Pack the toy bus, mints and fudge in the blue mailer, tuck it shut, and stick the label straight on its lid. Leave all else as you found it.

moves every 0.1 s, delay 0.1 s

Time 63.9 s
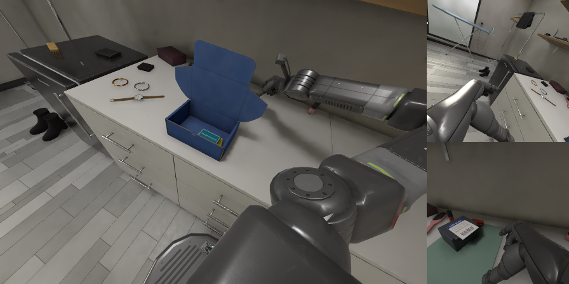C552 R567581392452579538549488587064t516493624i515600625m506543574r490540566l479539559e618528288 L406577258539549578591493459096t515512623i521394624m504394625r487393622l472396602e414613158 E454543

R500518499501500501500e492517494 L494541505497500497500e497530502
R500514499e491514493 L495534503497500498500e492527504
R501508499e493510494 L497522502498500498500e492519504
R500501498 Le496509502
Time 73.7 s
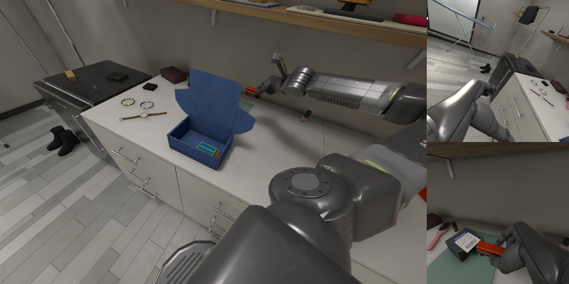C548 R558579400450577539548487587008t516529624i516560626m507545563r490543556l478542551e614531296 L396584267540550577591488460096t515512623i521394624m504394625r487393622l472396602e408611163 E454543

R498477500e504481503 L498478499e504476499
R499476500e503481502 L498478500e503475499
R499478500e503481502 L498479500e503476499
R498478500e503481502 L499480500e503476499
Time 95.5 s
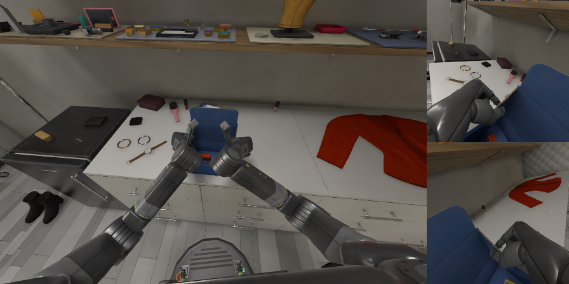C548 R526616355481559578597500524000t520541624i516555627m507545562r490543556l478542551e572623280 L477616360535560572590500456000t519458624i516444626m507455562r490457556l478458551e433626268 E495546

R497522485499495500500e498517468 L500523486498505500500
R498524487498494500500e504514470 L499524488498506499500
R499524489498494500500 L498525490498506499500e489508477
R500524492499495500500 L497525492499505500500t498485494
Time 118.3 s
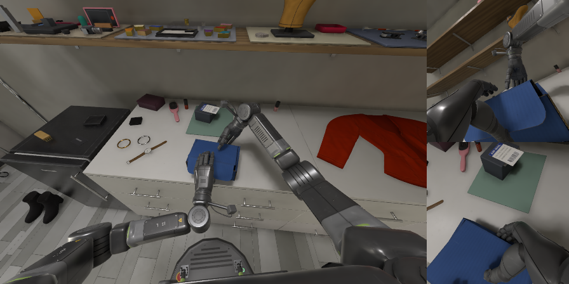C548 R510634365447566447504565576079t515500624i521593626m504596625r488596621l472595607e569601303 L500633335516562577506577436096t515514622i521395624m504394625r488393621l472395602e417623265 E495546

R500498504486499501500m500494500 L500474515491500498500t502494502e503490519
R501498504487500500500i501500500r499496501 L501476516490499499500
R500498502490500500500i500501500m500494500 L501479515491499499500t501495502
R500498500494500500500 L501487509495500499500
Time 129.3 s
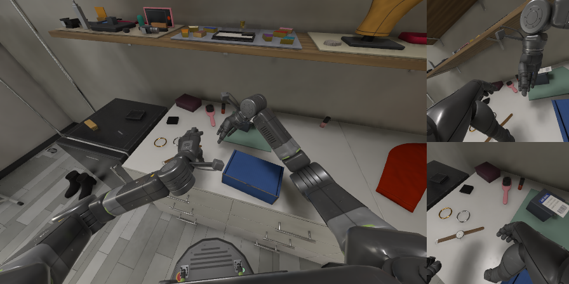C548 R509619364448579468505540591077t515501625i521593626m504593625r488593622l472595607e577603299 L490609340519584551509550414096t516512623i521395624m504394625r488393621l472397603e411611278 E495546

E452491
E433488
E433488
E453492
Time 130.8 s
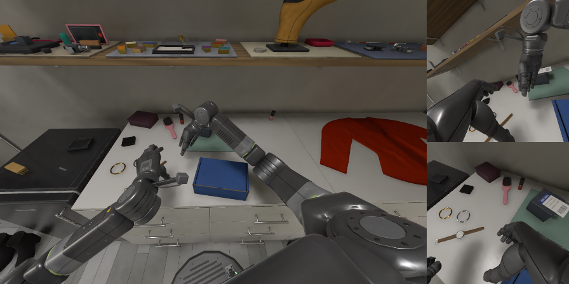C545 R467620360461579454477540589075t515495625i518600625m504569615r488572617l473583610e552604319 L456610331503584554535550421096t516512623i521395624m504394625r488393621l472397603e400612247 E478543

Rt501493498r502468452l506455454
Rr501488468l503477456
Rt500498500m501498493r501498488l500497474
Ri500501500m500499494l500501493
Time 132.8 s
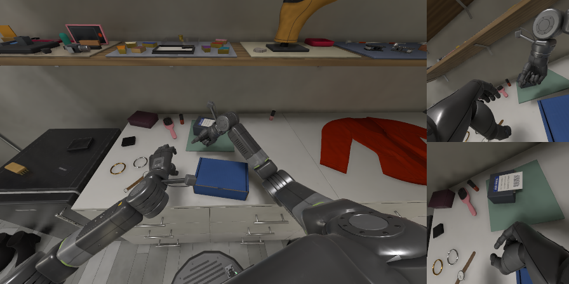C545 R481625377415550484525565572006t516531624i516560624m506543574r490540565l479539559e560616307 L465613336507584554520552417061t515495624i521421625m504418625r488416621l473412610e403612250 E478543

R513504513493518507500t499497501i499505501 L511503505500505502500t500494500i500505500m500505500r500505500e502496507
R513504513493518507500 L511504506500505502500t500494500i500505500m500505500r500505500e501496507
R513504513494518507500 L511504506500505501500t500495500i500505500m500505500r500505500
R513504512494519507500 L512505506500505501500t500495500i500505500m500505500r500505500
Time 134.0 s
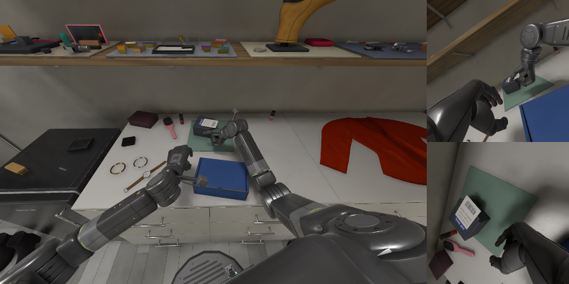C545 R496631395412527539539589526011t515528625i515565625m506544574r490540566l479539560e556622301 L478619344512584552501552415028t515479624i521438625m504434625r488433621l472410609e407611256 E478543

R512504514494518507500 L508502504500504501500t500496500i500505500m500504500r500505500
R512504513493518508500 L509501504500505501500t500496500i500505500m500505500r500505500e501494506
R513503513493518507500 L508502504500504502500t499496500i500505500m500505500r500505500e501494507
R513503513493519507500 L507502503501504501500t499496500i500506500m500505500r500505500
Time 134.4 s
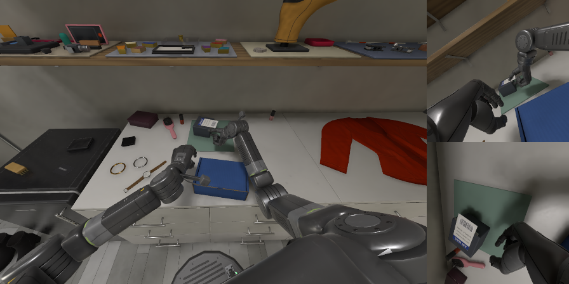C545 R501633401421523557533594508011t515528625i515565625m506544574r490540566l479539560e553623300 L482620346513584552494553415018t516475624i521444626m504439625r488439622l472410609e408610258 E478543

R513503513493519507500 L505502502500503501500t500495500m500505500r500505500
R512503513493519507500 L504501501500503501500t500495500m500505500r500505500
R511503513494518507500 L503501501t500495500m500505500r500505500
R510504513494517507500 L503501501501502500500t500496500m500505500r500505500
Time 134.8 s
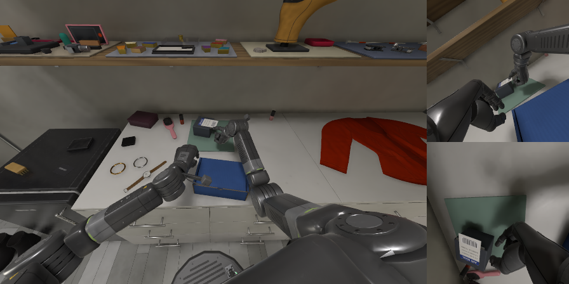C545 R507635407435522573524597492011t515528625i515565625m506544574r490540566l479539560e549622301 L484621347514585551490553416007t515469624i521449626m504445625r488445622l472410609e408609260 E478543

R508503513494516506500 L503501501501502500500t500496500
R505502512495514505500 L503501501500502501500t500496500
R500501511496510504500 L502501501500502501500t500495500
R499501506498506502500 L501500500t500495500
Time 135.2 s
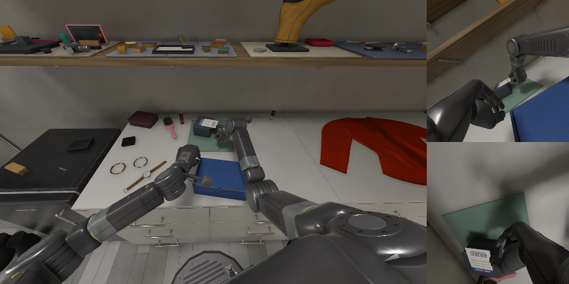C545 R510636413449523583513597481011t515528625i515565625m506544574r490540566l479539560e544620303 L486622348514585551488553416000t515465624i521449626m504449625r488449622l472410609e409608260 E478543

R499499502 Lt500495500
Lt500495500
Lt500498499i500502499m500501500
Lt501486495i499508497m500504499
Lt503474487i498515493m501507496l500501500
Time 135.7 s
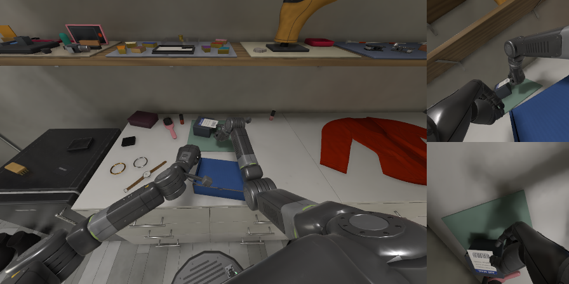C545 R510637414452524585512597479011t515528625i515565625m506544574r490540566l479539560e542618305 L486622348515585551487553416000t515460625i521449626m504450625r488449622l472410609e409608261 E478543

Lt503478491i498513495m500505497
Lt502489496i500508497m500502499
Lt502499499i503504499m499500500l500501500
Lt501501499i502503499m500499500
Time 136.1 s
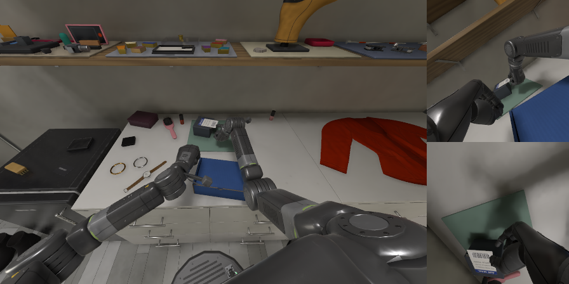C545 R510637414452524584512597479011t515528625i515565625m506544574r490540566l479539560e542618305 L486622348515585551487553416000t514456623i520448626m504451625r488449622l472411609e409608261 E478543

hold
Li500502499l500501500
hold
R498499501t500501500i500499500 Lm500501500
R494501506t501509498i501493498m500500499r500500499l500500499
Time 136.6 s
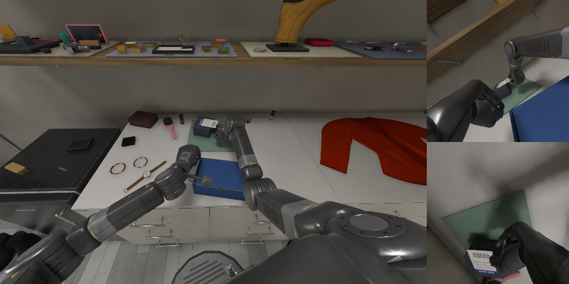C545 R510637415452524584512597479011t515528625i515565625m506544574r490540566l479539560e542618305 L486622348515585551487553416000t514459623i521449625m504450625r488449622l472413609e409608261 E478543

R492502510t500503500i500499500m500500501r501500500l501500500
R492502511t500506499i500496499m500500499r501500500 Lt501498500l500501500
R493501510t501514495i502487495m500500498r500500498l500500498
R493501508t500499500i500501500m500500501r499500500l499500500
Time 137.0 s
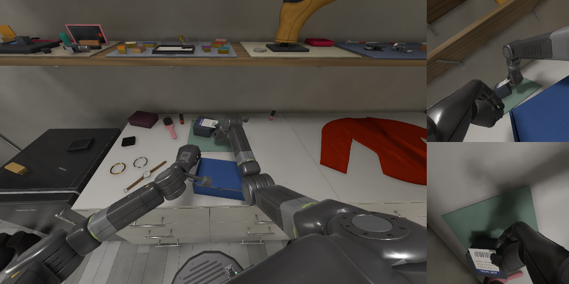C545 R507638419452524584512597479000t515537623i516558624m506544573r491540565l479539559e540615308 L486622348515585551487553416000t515459623i521449625m504451625r488449622l472414609e409608261 E478543

R495500506t501507498i501494499m500500499r499500499l500500499
Rt501511496i501492497m500500497r500500497l501501498
Rt502515494i502489496m500500497r500500497 Ll500501500
Rt501510496i501492497m500500497r500500497l501501497 Lt501497499
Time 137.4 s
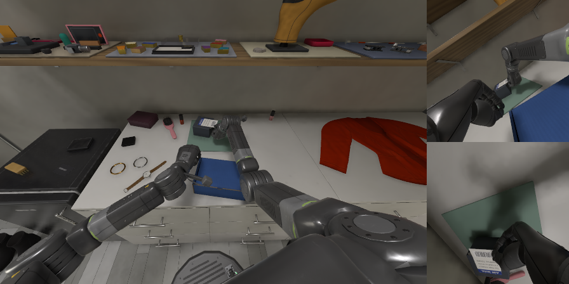C545 R506639421452524584512597479000t516541622i517553622m506544571r490540563l479540557e539613310 L486622348515585551487553416000t515459623i522449625m504451625r488449622l472414609e409608261 E478543

Rt500505499i500496500m500500497r500500497l500500498
Rt500501500i500499500l500500498 Li499503499
Rt500498501i500502501m500500497r500500497l500500498
Rt500497501i500503501m500500497r500501497l500501498
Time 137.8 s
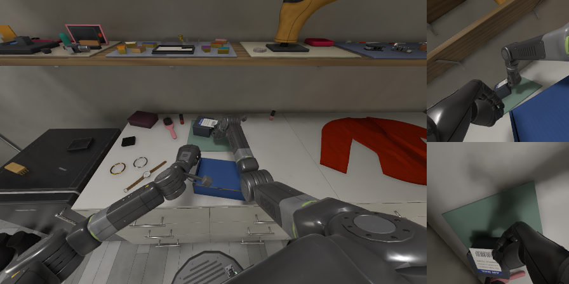C545 R506639421452524584512597479000t516541622i517554623m506544568r490540560l479540554e539613310 L486622348515585551487553416000t515459623i521449626m504451625r488449622l472415609e409608261 E478543

R499499499t499496501i499503501r500501498
R499499500t500498501i499503501r500502499
R498499501t500501500i499501500r500501500
Rr500501501
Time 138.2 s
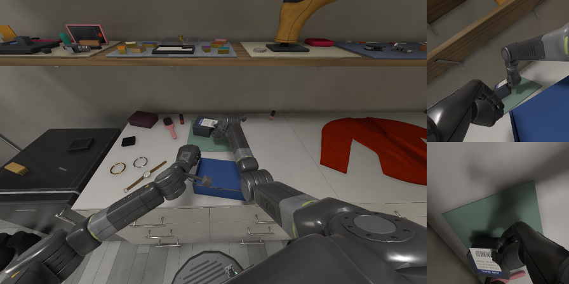C545 R506639421452524584512597479000t515538623i516555623m506544566r490542558l478541553e539613310 L486622348515585551487553416000t515459623i521449626m504451625r488449622l472415609e409608261 E478543

Ri500501501
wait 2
Rm500500501
Rt500501500 Li500502499
Ri500499500
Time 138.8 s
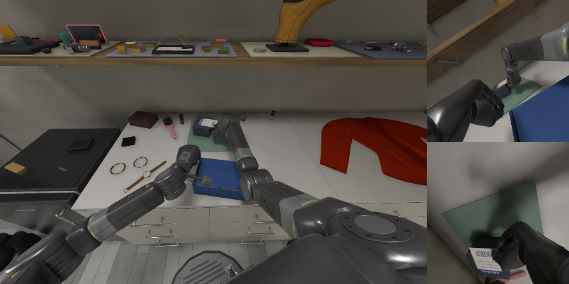C545 R506639421452524584512597479000t516540623i517556624m506544566r490542559l478541553e539612310 L486622348515585551487553416000t515459623i521449626m504451625r488449622l472415609e409608261 E478543

hold
Rt500501500
R500498499
R500492499
R500484499t500501500i500499500e503497504
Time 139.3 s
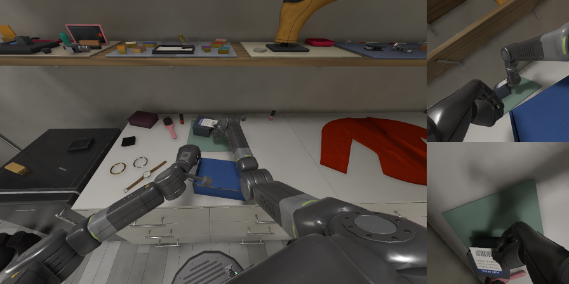C545 R506638421452524584512597479000t516541623i517555624m507544566r490542559l478541553e539612310 L486622348515585551487553416000t515459623i521449625m504451625r488449622l472415609e409608261 E478543

R500477499
R500476499t500501500
R500477499t500502499i500498499
R500478498
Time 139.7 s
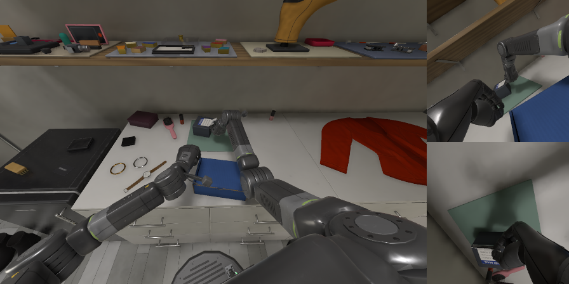C545 R506630421452524584512597479000t516541623i517555624m507544566r490542559l478541553e539611312 L486622348515585551487553416000t515459623i521449625m504451625r488449622l472415609e409608261 E478543

R502481495501497500500t500502500
R504485491503494500500t499499502i500500502m500500508r500498507l501498507
R508491485505492500500
R512495477507490500500t499501501i500498501
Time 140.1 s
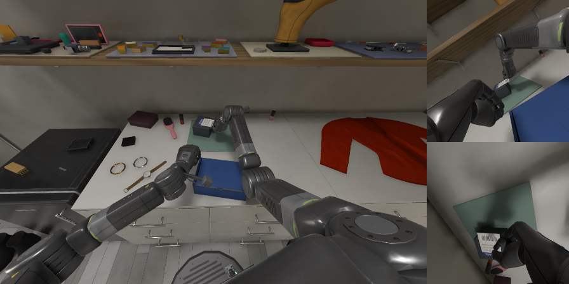C545 R507624418447521582513598483000t515541624i516555626m507543572r490540564l479539558e542613310 L486622348515585551487553416000t515459623i521449625m504451625r488449622l472415609e409608260 E478543

R517498467509488500500t500501500i500497500
R520501460510486500500t501506498i501493498m500500499r500500499l500500499e533530466
R515501470508489500500t501507498i501492498m500500497r500500497l500500497
Ri501494498
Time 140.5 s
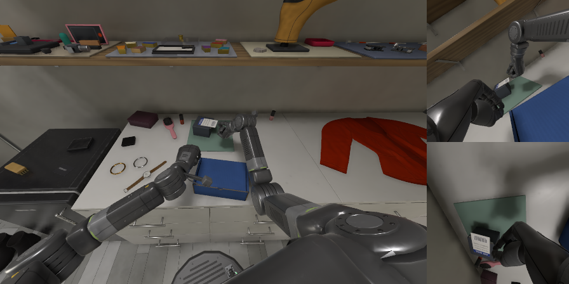C545 R513624405434513574515599497000t515542624i516553626m507544573r490540565l479539559e552623299 L486622348515584551487553416000t515459623i521449625m504451625r488449622l472415609e409608261 E478543

Rt501505499m500500497r500500497l500500497 Lt501497500i500503499
Rm500500497r500501498l500501498
Rt500503499i500499500m500500498l500501499
Rt500503499i500501500m500500501r500500501l500500501
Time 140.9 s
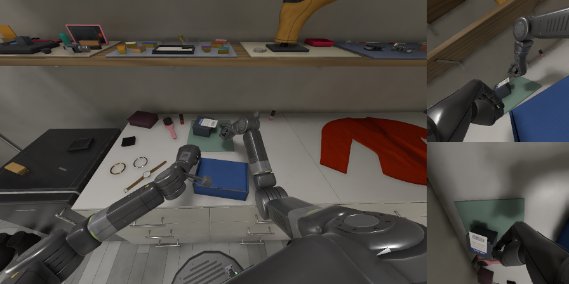C545 R513624405433512574515599498000t515540625i517550625m507544569r490541561l479540556e552623299 L486623348515585551487553416000t515458624i522448625m504451625r488449622l472415609e409608261 E478543

Rt500503499m500500503r500500503l500499503
Rt500506498i501496499m500500502r500500502l500500502
Rt500504499i500499500
Rm500500501r500500501
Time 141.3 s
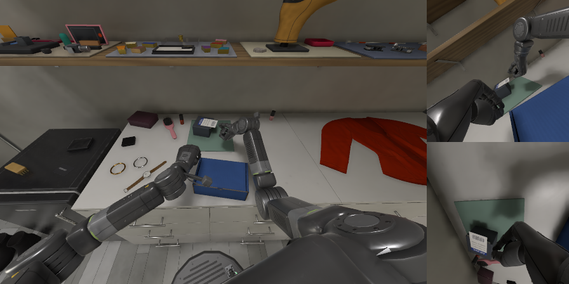C545 R513624405433512574515599498000t515540625i517551626m507544572r490541564l478540558e552623299 L486622348515585551487553416000t515458624i522448625m504451625r488449622l472415609e409608261 E478543

Rt501506498i501496499m499500500r499500500
Rm500500499r500500499l501500499
Rm500500498r500500498l501500498
Rm500500497r500500498
Rt500505498r500500498l500500498
hold
R498502501499502500500t500500499i500501500m500500501r500501500l500500501
R497507504497505500500t500492500i499510501m500500503r500500502
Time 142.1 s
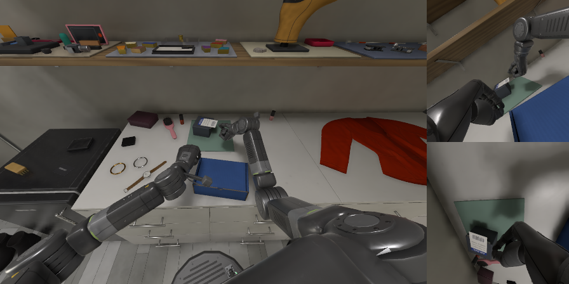C545 R513624405433512574515599498000t515541624i517552626m506544569r490541561l479540555e552623299 L486623348515585551487553416000t515458624i522448625m504451625r488449622l472415609e409608261 E478543

R495511507495508500500t500486500i498517501m500500505r500501503l500499504
R495513509494509500500i497519501r500500502
R495513509494509500500i498512500r500500502l500500502
R495513509494509500500t500497500i499502498
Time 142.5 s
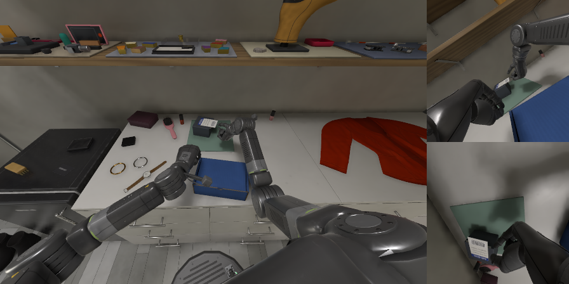C545 R512629409441517579514598490012t515528624i515567627m506544574r490541564l478539559e547622301 L486623348515585551487553416000t515458624i522448625m504451625r488449622l472415609e409608261 E478543

R495513509494509500500r500499502
R495512510495508500500t500501500
R493510512496506500500t500501500
R493506512
